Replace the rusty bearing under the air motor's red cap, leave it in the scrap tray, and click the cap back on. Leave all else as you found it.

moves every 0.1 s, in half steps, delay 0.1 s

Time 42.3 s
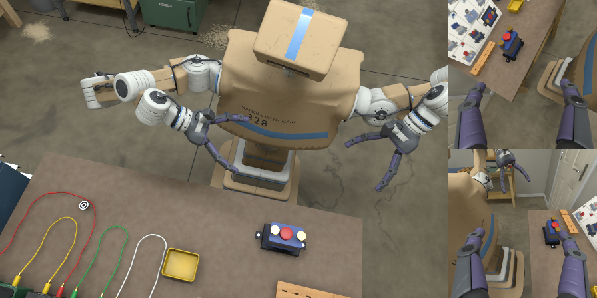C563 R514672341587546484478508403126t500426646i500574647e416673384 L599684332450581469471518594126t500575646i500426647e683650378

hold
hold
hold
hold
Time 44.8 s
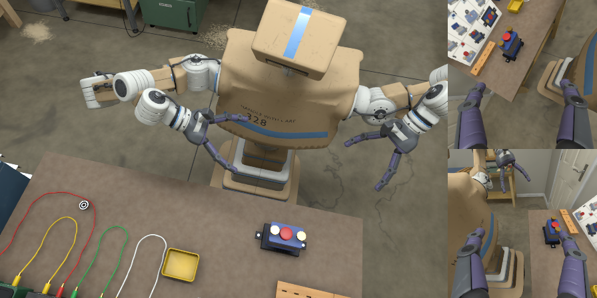C563 R513672341587546484478508403126t500428646i500572647e416673383 L598684331450581469471518594126t500573646i500428647e682649378

Rt500511500i500489500 L462514473503502502500t500489500i500511500
Rt500508499i500490499 L450518463504502505500t500492500i500511500
Rt500506500i500489500 L439524455506502506500t500493500i500511500
Rt500505500i500489500 L433528449505502508500i500511500
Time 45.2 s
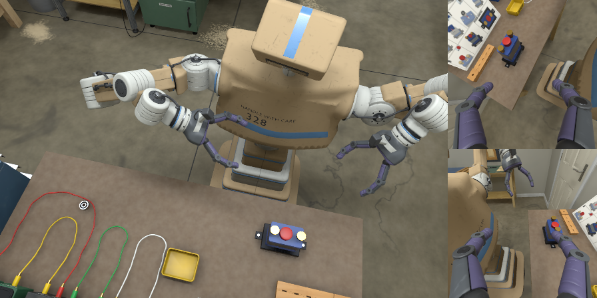C563 R513672341587546484478508403099t500441646i500556647e416673383 L588689324448581473472514595099t500559647i500444647e675639371

Rt500506500i500488500 L429530447505502508500t500494500i500511500
Rt500507500i500489497 L431530448503502506500t500494500i500511497
Rt500508500i500489493 L431530448503502506500t500493500i500511493
Rt500508500 L433530449505502508500t500492500i500510490e445496412
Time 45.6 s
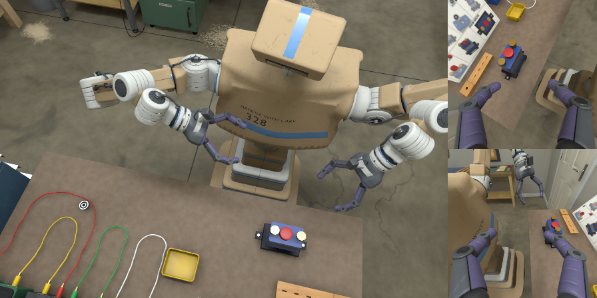C563 R513672341587546484478508403076t500449646i500542644e416673383 L573696312446581477473509596077t500551646i500458644e661630357

Rt500508498i500495493 L433532449505502508500t500492498i500505494e450516403
Rt500508495i500497495 L433534449505502508500t500492494i500503495e452532400
Rt500508491i500498496 L434536450503502506500t500492492e452536409
Rt500504494 L436536451503500506500e452542416
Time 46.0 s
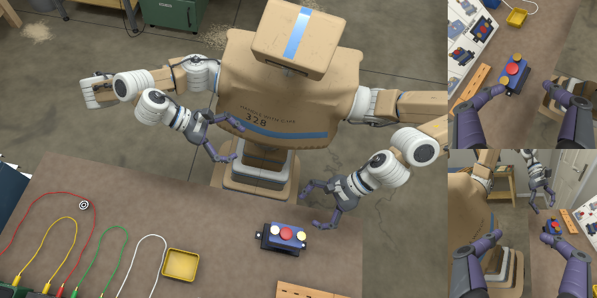C563 R513672341587546484478508403059t500460641i500536637e416673383 L559703301442580482475504597060t500541641i500464636e651635337

Rt500504496i500499500 L440536456503500506500t500496496e452542428
Rt500503502i500494499 L451536462503500506500t500497502i500506499e460542442
Rt500499501i500501500 L469530475t500501501i500499500e476538458
Rt500501498i500500499 L483524485t500499498i500500501e489534468
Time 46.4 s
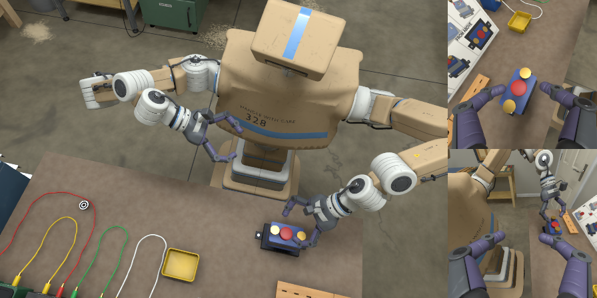C563 R513672341587546484478508403053t500464639i500533636e416673383 L549710294440578484475500597054t500537639i500467635e643641327

Rt500504498i500495499 L495510497499500502500t500501497i500497500
Rt500501497i500502500 L500502500t500499496i500498500
Lt500500498
hold
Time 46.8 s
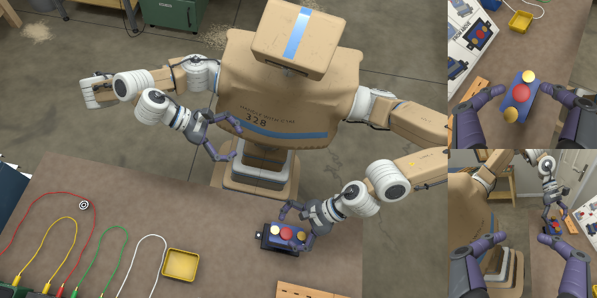C563 R513672341587546484478508403051t500465637i500533635e416673384 L547713293439578484475500597056t500537636i500464636e642645323

hold
hold
R503496502 L502496504
R505496503 L502494504
hold
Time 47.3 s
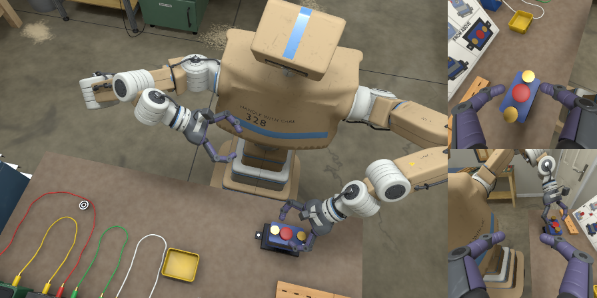C563 R513672341587546484478508403056t500464636i500536636e416673383 L547713293439578484475500597056t500537635i500464636e642645323

L502496501
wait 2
L504508500t500495495i500505495
L505518499t500493498i500510498
L505526499502502501500t500499500i500504496
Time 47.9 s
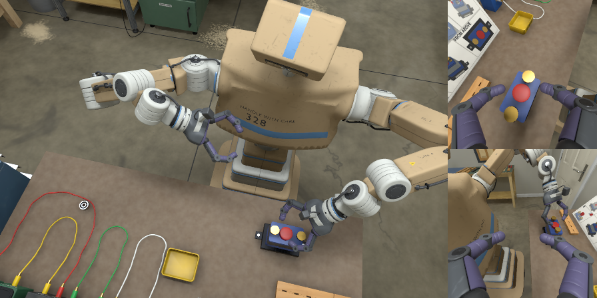C563 R513672341587546484478508403056t500464636i500536636e416673383 L548714292439578484475500597051t500534633i500467634e642646323

L503526499t500498499i500502499
L502522501t500492499i500512495
L501516503t500500498i500499499
L503508502t500502499
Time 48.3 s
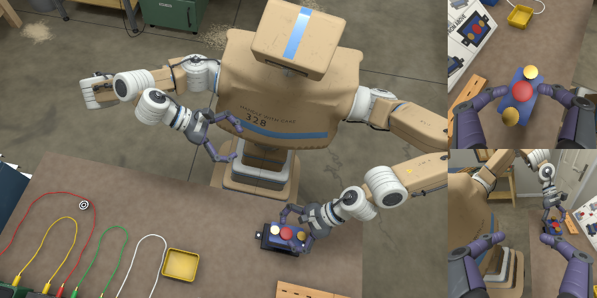C563 R513672341587546484478508403056t500464636i500536636e416673383 L548719292439578485476499597041t500530632i500472631e642648321

Lt500504498
Li500496500
hold
Lt500497500i500505500
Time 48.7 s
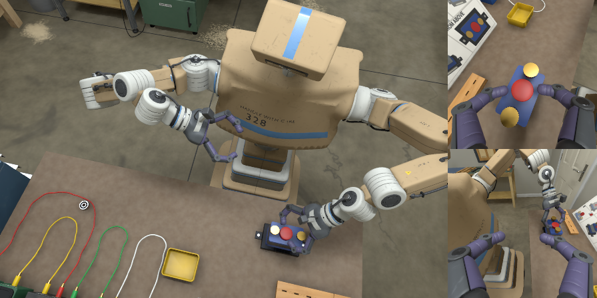C563 R513672341587546484478508403056t500464636i500536636e416673383 L548720292439578485476499597046t500531630i500469631e642649321

Li500505500
Lt500493500i500505500
Li500505500
Li500505500
Lt500498500i500505500
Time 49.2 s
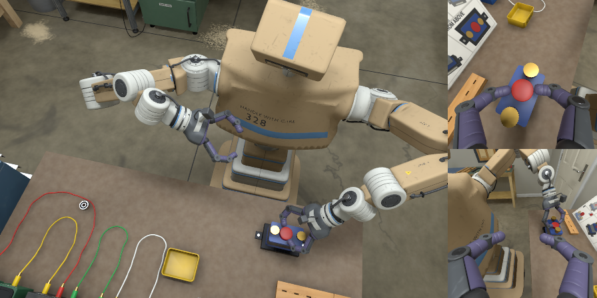C563 R513672341587546484478508403056t500464636i500536636e416673383 L548720292439578485476499597033t500525630i500476631e642649321

Lt500498500i500500499
Lt500497498i500509496
Lt500491494i500518490
Lt500485491i500526485
L501496503t500486492i500523487
Lt500488495i500519491
Lt500491496i500515494
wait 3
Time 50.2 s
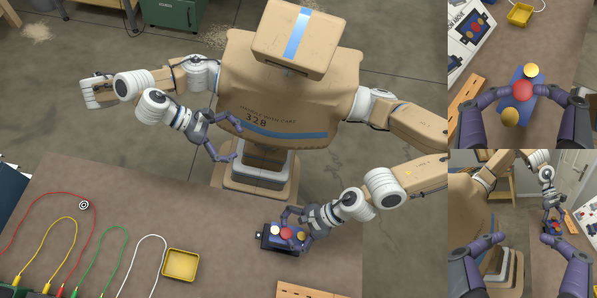C563 R513672341587546484478508403056t500464636i500536636e416673383 L548720292439578485476499597030t500524630i500478631e642649321

L501494503
L501492503
L499490502t500490495i500516492
L499490502t500488494i500519490
L501488503t500486493i500522488
Lt500484492i500524486
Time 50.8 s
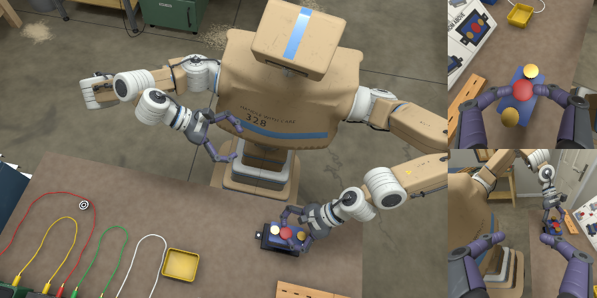C563 R513672341587546484478508403056t500464636i500536636e416673383 L548719292439578485476499597030t500524630i500478631e642648321

R501498503 L502498501t500488494i500520490
Lt500491495i500515493
hold
R502498501t500502497i500495495 L502494501
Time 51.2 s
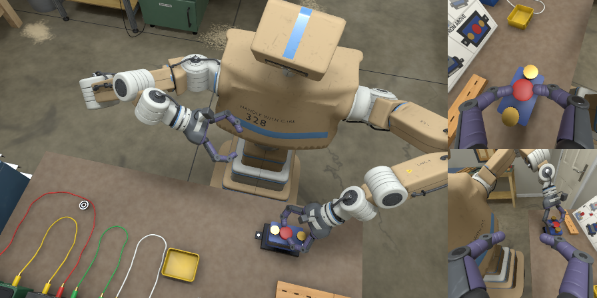C563 R513672341587546484478508403056t500464636i500536636e416673383 L548718292439578485476499597030t500524630i500478631e642648321

R510504492501502503500t500509494 L502482501
R518512481501506505500t500504495i500495496 L503466502
R531524467502510508500i500496498 L518454501
R541534454503514511500t500499499i500495499 L539450500
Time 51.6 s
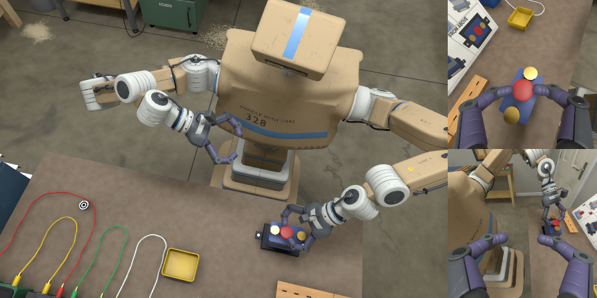C563 R515674338586548482475508403045t500470630i500531631e419672379 L548714292439578485476500597030t500524630i500478631e643645324

R549540445502518513500t500501500i500496500 L571466498e560504528
R552544440503520515500t500500502i500497499 L598486495500498500500t500490495i500516492e581522532
R554546436503520515500t500507498i500487495 L605500495t500488494i500519490
R554548436503520515500t500504499i500498499 L600504496498500499500t500486493i500522488
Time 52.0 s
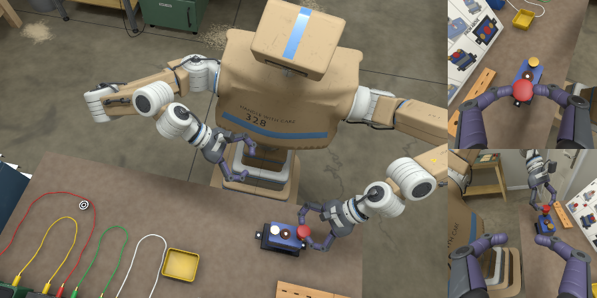C563 R523682328579555475465508407041t500469631i500527630e425669369 L561708291439578485475500597030t500524630i500478631e654646329

R551548437502520513500t500503499i500502501 L575506498t500484491i500524485
R548548438502522513500 L549502499t500483490i500527483
R549550436503522515500i500504502 L523500500t500481488i500529481
R549550436503520515500 Lt500484491i500525485
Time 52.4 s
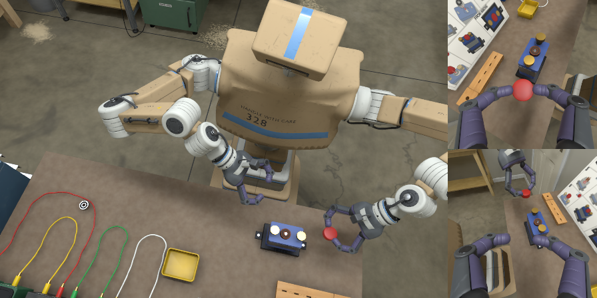C563 R535694312568565466451506413035t500473630i500525630e442665354 L578710290439577484475500597030t500524630i500478631e667651336

R548552438501520514500 Lt500488494i500520490
R546552441502520513500 Lt500491495i500515493
R543548446502518513500
R536544454501516510500
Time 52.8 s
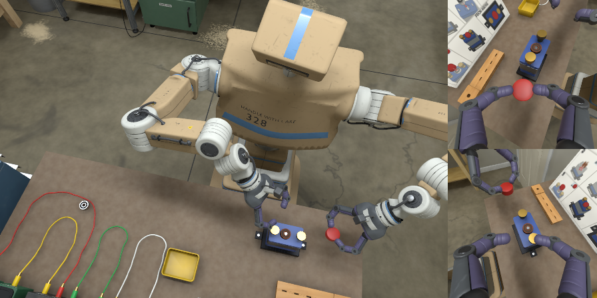C563 R544705300557572460441503420036t500473630i500526631e455664347 L579710290439578484475500597030t500524631i500478631e667651336

R526536467500512507500
R516526481500508504500
R506512494
R500504500
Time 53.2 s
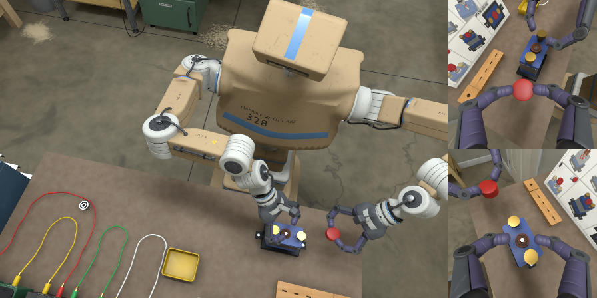C563 R550713292550576457434501425037t500473630i500526631e466665343 L579710290439578484475500597030t500524630i500478631e666651336

R499498502
hold
hold
hold
R498496503
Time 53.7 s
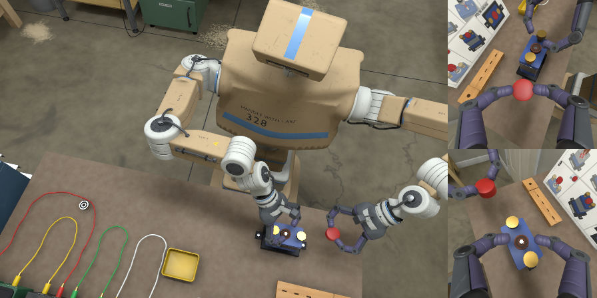C563 R551713291549575457434500425037t500473630i500526631e467666343 L579710290439578484475500597030t500524630i500478631e666651336

R495496504
hold
hold
hold
R500508504
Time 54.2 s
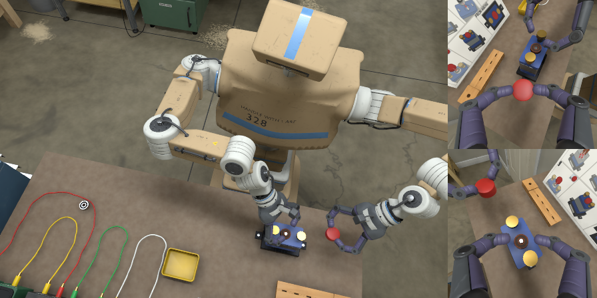C563 R550713292549575457434500425037t500473630i500526631e466666343 L579710290439578484475500597030t500524630i500478631e666651336

R500520507
R499528506
R498528503
R498524503
